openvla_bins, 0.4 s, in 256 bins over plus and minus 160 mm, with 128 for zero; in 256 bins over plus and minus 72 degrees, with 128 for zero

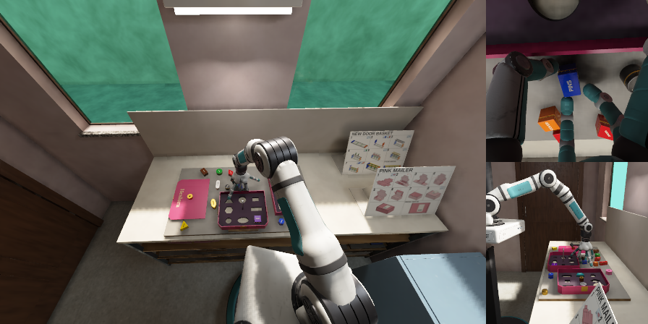R -13 152 1032, 0 66 76, -58 -62 53, 44, tips 0 -30 147, 112 -36 129, 18 24 147, -18 24 147, -112 -36 130. Base. Camera 921, 0 -66 -76

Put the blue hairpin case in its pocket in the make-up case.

128 128 128 128 128 128 32 128 132 128 128 128 128 125 125 128 130 125 128 128 128 128 128 128 128
